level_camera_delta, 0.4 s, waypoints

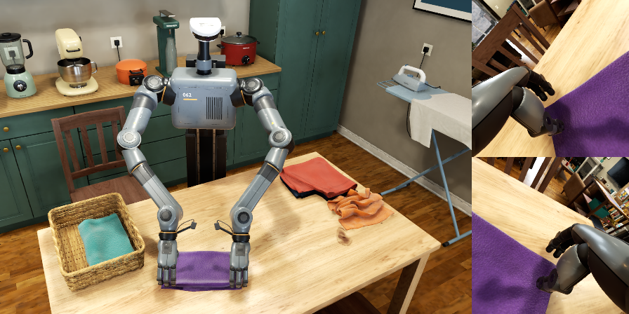R -194 1115 977, -1 100 -1, 0 -1 -100, 51, tips 17 13 124, 27 81 125, 6 80 125, -16 80 121. L 34 1119 980, 0 100 -1, 0 1 100, 50, tips 17 -13 124, 27 -80 125, 6 -80 124, -16 -80 121. Base. Camera 1915, 2 53 85, 100 -3 0

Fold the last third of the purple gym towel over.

R500491489500500500499t500500500i500500500m500500500r500499500 L500491489500500500499t500500500i500499500m500500500r500500500 B500500500
